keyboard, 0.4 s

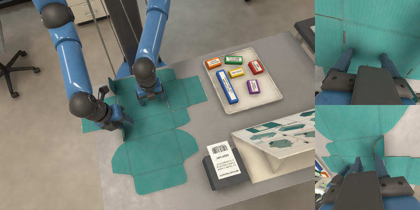R -194 722 267, 32 94 8, -92 33 -22, 38. L -101 791 397, 0 100 -1, -97 0 -24, 80. Base. Camera 805, -9 90 42, 100 10 0

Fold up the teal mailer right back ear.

R> d29 f26 w7 l2 z2
